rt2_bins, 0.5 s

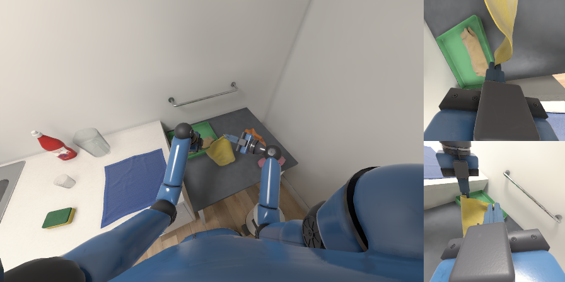R 540 -172 1083, 69 69 -19, 63 -46 63, 3. L 566 -21 990, 26 -24 -93, -91 26 -32, 2. Base. Head -10 52. Camera 104 -13 1635, 60 -11 -79, -17 -98 0

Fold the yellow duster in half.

0 137 129 118 141 169 90 244 128 140 135 140 104 164 246 128 128 128 128 128
